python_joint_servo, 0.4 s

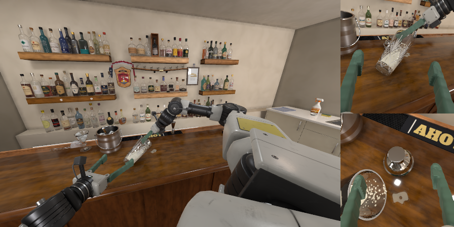R joints 119 84 -95 104 -60 -16 -66, 591 -617 102, 63 -9 -77, -14 -99 1, 124. L joints 70 -5 -60 87 -26 -22 -129, 538 -323 145, 30 -94 -18, -95 -31 0, 124. Torso joints 539. Camera 118 -81 518, 48 -82 -33, -86 -50 0
right.servo_j([2.082, 1.461, -1.660, 1.811, -1.043, -0.273, -1.158])
right.gripper.move(0.124)
left.servo_j([1.219, -0.084, -1.056, 1.512, -0.451, -0.384, -2.253])
left.gripper.move(0.124)
torso.move(0.539)

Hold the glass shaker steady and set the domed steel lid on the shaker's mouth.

right.servo_j([2.082, 1.460, -1.660, 1.813, -1.045, -0.274, -1.155])
